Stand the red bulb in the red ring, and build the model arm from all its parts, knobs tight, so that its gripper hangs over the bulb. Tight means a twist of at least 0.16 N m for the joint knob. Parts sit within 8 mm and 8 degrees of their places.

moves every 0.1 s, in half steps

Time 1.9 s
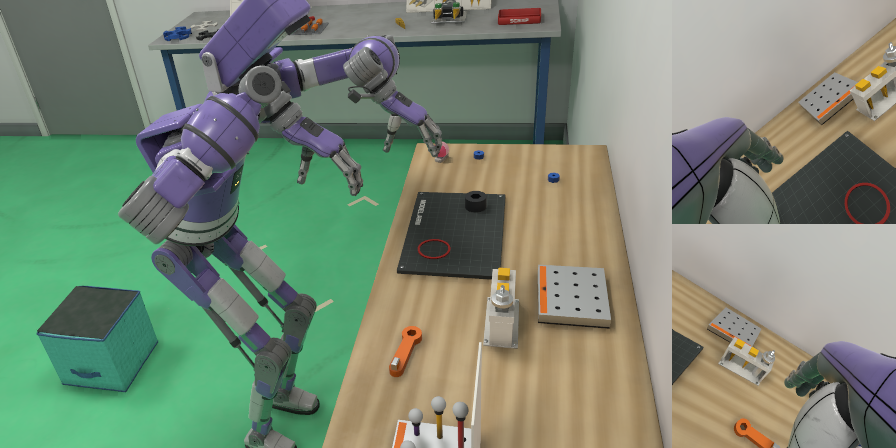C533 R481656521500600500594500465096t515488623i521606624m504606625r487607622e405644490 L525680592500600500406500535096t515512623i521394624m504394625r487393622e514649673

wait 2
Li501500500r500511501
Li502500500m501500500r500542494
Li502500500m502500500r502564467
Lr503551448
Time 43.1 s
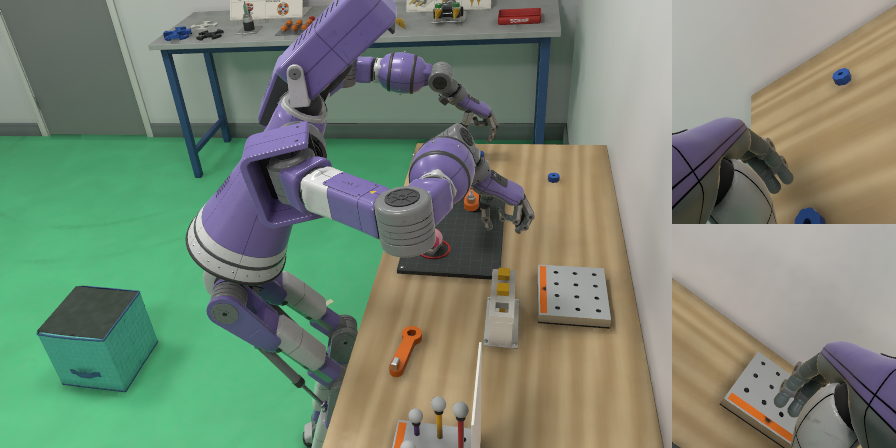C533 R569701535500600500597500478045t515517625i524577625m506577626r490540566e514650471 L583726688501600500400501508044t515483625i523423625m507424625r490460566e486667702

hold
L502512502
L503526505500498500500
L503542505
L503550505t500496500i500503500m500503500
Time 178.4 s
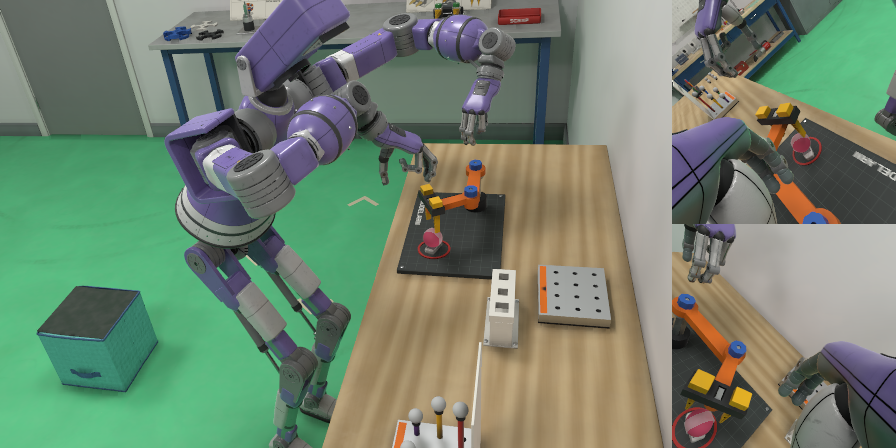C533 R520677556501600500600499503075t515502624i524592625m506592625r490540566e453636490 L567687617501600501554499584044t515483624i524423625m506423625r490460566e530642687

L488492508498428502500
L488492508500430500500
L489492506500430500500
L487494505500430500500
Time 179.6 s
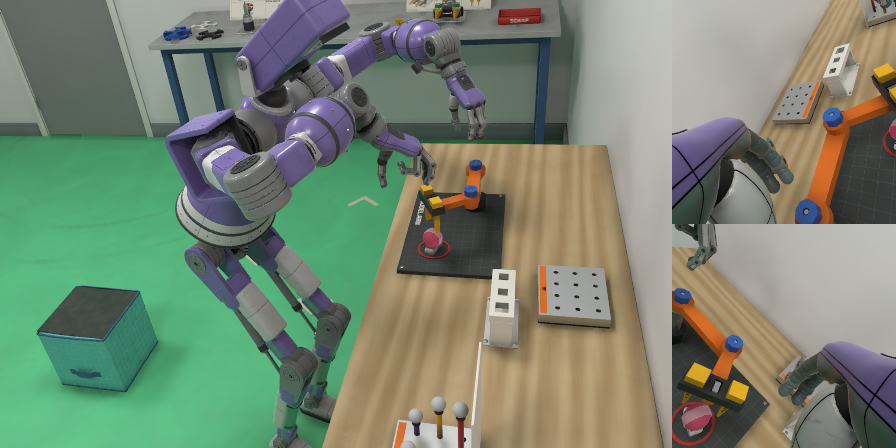C533 R519678553500600500600500502075t515502624i524592625m506592625r490540566e453637490 L562686620500600500449500586044t515483624i524423625m506423625r490460566e515651705

hold
hold
hold
hold
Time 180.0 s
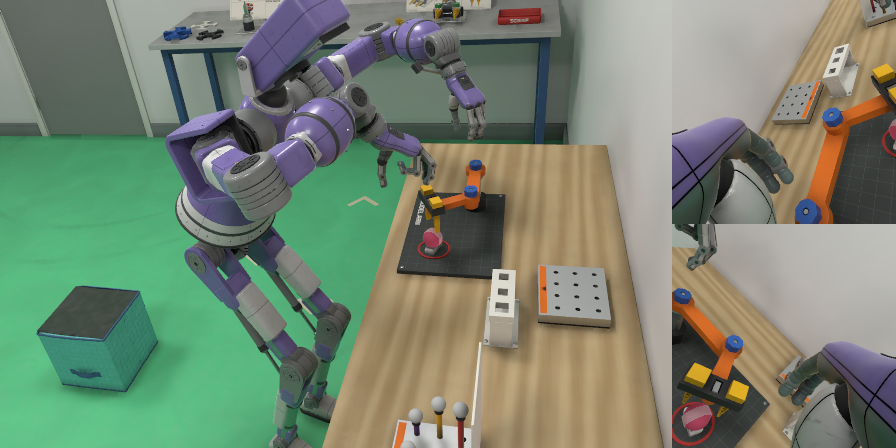C533 R519678554500600500600500502075t515502624i524592625m506592625r490540566e453637490 L562686620500600500449500586044t515483624i524423625m506423625r490460566e515651705

hold
hold
hold
hold
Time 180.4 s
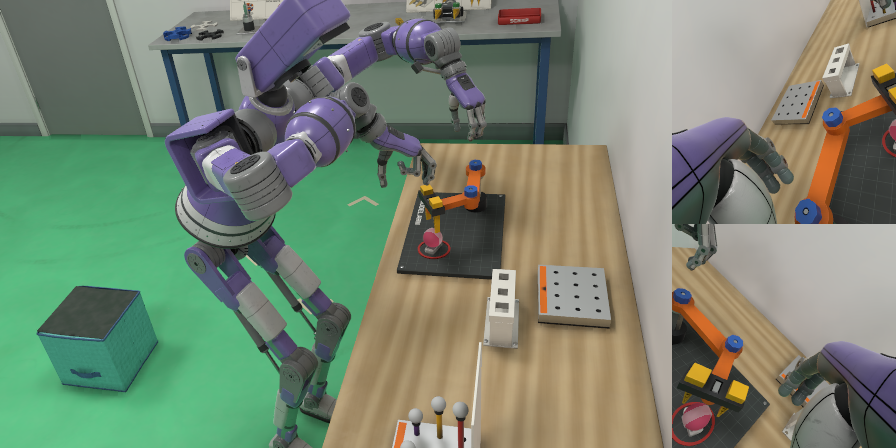C533 R519678554500600500600500502075t515502624i524592625m506592625r490540566e453637490 L562686621500600500449500586044t515483624i524423625m506423625r490460566e515651705

done
